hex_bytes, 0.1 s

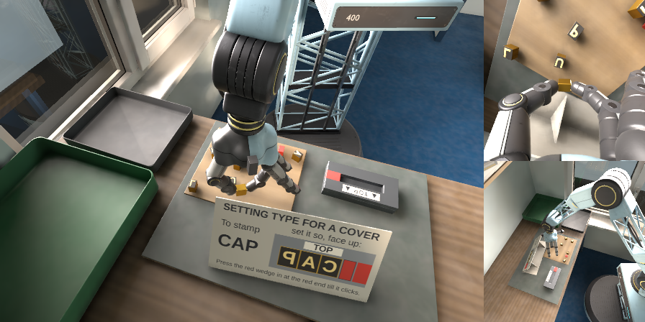R 5 495 300, -3 100 -6, 98 5 21, 19, tips 0 -22 176, 30 111 168, 0 21 178, -30 110 169. Camera 568, 1 81 59, 100 -1 0

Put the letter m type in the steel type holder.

87A8807CE83D7909EEF7A800800800800800800800800800800800800
